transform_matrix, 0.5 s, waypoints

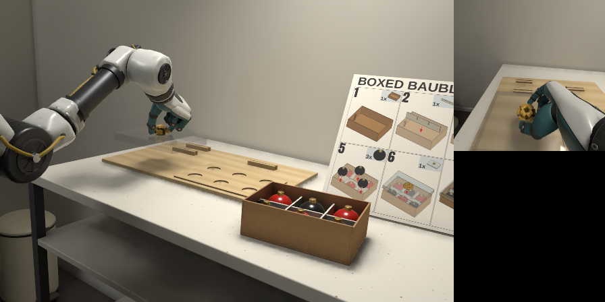R 706 -81 102, 16 52 -84, 96 -29 0, 25, tips 15 19 124, 15 73 126, 7 45 63, -10 43 56, -22 42 51. Base. Camera -86 -769 315, 82 51 -25, 54 -84 5
matrix: 0.241 0.958 0.157 0.706 0.803 -0.288 0.523 -0.081 0.546 0.000 -0.838 0.102; gripper: 0.025; thumb: 0.015 0.019 0.124; index: 0.015 0.073 0.126; middle: 0.007 0.045 0.063; ring: -0.010 0.043 0.056; little: -0.022 0.042 0.051
base: 0.000 0.000 0.000

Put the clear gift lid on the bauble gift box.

matrix: 0.224 0.964 0.145 0.669 0.806 -0.267 0.528 -0.197 0.547 -0.001 -0.837 0.138; gripper: 0.010; thumb: 0.015 0.032 0.122; index: 0.016 0.061 0.123; ring: -0.010 0.044 0.055; little: -0.021 0.042 0.051
